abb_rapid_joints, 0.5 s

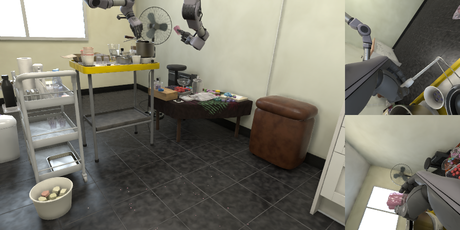R joints 3 -4 68 113 -63 -8, 442 23 1011, -6 91 41, 98 13 -15, 31, tips 15 24 124, 23 70 125, 5 71 125, -12 43 55, -28 40 51. L joints -16 35 117 71 -92 -108, 297 298 959, 26 -11 -96, 51 86 4, 10, tips 16 -32 124, 21 -57 124, 5 -57 124, -12 -43 56, -28 -40 51. Torso joints 637. Base. Camera -1210 -704 1009, 85 39 -34, 43 -90 4
T_ROB_R: MoveAbsJ [2.6,-3.8,67.8,113.4,-63.0,-8.2], vmax, fine, tool0;
T_ROB_R: g_MoveTo 31.3;
T_ROB_R: Set_thumb [15.2,24.1,124.0];
T_ROB_R: Set_index [22.6,70.1,125.2];
T_ROB_R: Set_middle [5.0,70.6,124.6];
T_ROB_R: Set_ring [-11.8,42.8,55.2];
T_ROB_R: Set_little [-27.8,40.3,51.1];
T_ROB_L: MoveAbsJ [-16.0,35.2,117.4,71.5,-91.6,-108.3], vmax, fine, tool0;
T_ROB_L: g_MoveTo 10.2;
T_ROB_L: Set_thumb [15.5,-32.0,123.7];
T_ROB_L: Set_index [21.4,-57.5,124.4];
T_ROB_L: Set_middle [5.0,-56.8,124.4];
T_ROB_L: Set_ring [-11.8,-43.2,56.0];
T_ROB_L: Set_little [-27.7,-39.9,50.7];
Set_torso [637.3];
Set_base [0.0,0.0,0.0];

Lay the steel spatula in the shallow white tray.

T_ROB_R: MoveAbsJ [5.0,-2.8,67.9,103.1,-69.2,16.6], vmax, fine, tool0;
T_ROB_R: g_MoveTo 16.8;
T_ROB_R: Set_thumb [20.3,61.6,108.0];
T_ROB_R: Set_index [22.6,51.4,119.2];
T_ROB_R: Set_middle [4.0,50.6,115.7];
T_ROB_R: Set_ring [-11.7,42.9,55.1];
T_ROB_R: Set_little [-27.8,40.3,51.2];
T_ROB_L: MoveAbsJ [-22.8,39.7,109.4,68.7,-95.2,-122.7], vmax, fine, tool0;
T_ROB_L: g_MoveTo 0.0;
T_ROB_L: Set_thumb [21.1,-67.9,105.7];
T_ROB_L: Set_index [20.4,-40.4,117.1];
T_ROB_L: Set_middle [5.0,-43.7,117.7];
T_ROB_L: Set_ring [-11.6,-42.4,55.7];
T_ROB_L: Set_little [-27.5,-39.9,50.7];
Set_base [0.0,-0.1,0.0];
